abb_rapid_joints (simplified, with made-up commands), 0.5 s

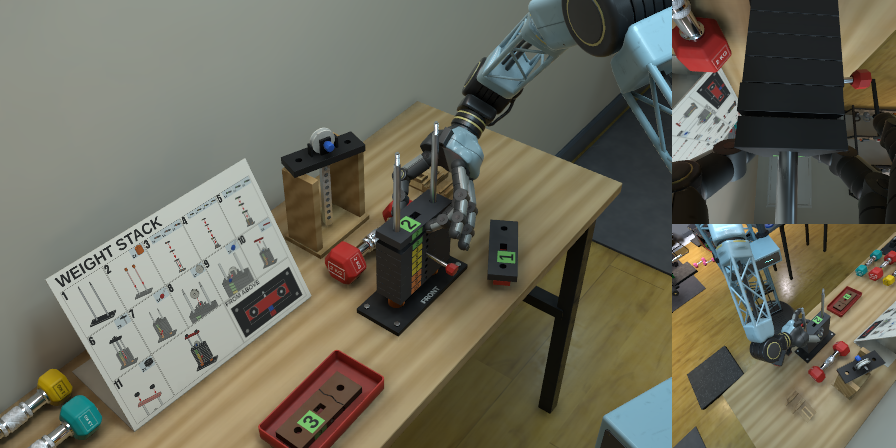R joints -3 50 -11 91 56 85 123, 708 160 190, -31 78 -54, -93 -36 1, 47, tips 0 -36 175, 30 95 176, 0 34 177, -30 95 176. Torso joints 530. Camera -248 825 1186, 67 -35 -66, -49 -87 -4
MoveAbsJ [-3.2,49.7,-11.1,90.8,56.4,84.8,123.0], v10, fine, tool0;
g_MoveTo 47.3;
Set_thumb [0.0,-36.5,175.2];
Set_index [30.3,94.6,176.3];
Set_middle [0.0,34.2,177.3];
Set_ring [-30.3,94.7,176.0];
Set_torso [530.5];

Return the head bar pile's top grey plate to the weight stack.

MoveAbsJ [-3.1,50.3,-11.1,90.8,56.5,84.1,122.5], v20, fine, tool0;
g_MoveTo 48.5;
Set_thumb [0.0,-37.4,175.2];
Set_index [30.3,94.7,176.2];
Set_middle [0.0,34.4,178.3];
Set_ring [-30.3,94.4,176.2];
